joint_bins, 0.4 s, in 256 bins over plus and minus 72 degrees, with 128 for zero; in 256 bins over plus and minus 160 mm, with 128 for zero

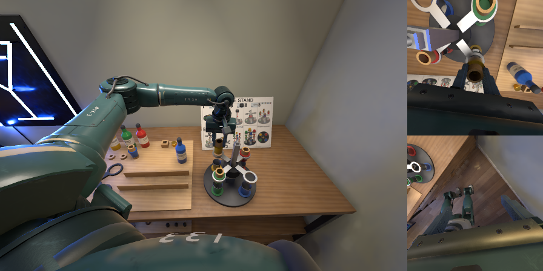R joints -6 125 38 117 -45 96 -136, 310 -278 460, 0 0 -100, 0 -100 0, 110. L joints 91 40 -98 91 -88 83 73, 505 198 194, 0 -1 -100, -39 92 -1, 31. Torso joints 439. Base. Head 30 40. Camera 103 43 597, 66 38 -64, 50 -87 0

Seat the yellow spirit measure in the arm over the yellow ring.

128 128 128 128 128 128 128 255 126 128 127 128 126 126 128 60 128 128 128 128 128 128
